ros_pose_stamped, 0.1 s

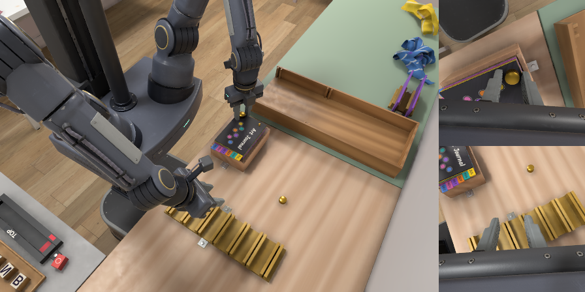R 423 -163 155, 24 56 -79, 92 -39 0, 38. L 326 168 88, 1 0 -100, 53 85 0, 29. Base. Camera 626 -473 849, -31 51 -80, 85 52 0
right_pose: {position: {x: 0.4230, y: -0.1628, z: 0.1553}, orientation: {x: -0.789, y: -0.522, z: -0.271, w: 0.178}}
right_gripper: {position: 0.0380}
left_pose: {position: {x: 0.3259, y: 0.1683, z: 0.0882}, orientation: {x: 0.278, y: 0.961, z: 0.001, w: 0.003}}
left_gripper: {position: 0.0291}
base: {forward: 0.0000, left: 0.0000, turn_left: 0.000}

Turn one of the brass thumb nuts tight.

right_pose: {position: {x: 0.4230, y: -0.1626, z: 0.1554}, orientation: {x: -0.789, y: -0.522, z: -0.271, w: 0.179}}
left_pose: {position: {x: 0.3255, y: 0.1686, z: 0.0885}, orientation: {x: 0.030, y: 1.000, z: 0.002, w: 0.002}}
base: {forward: 0.0001, left: 0.0000, turn_left: 0.000}
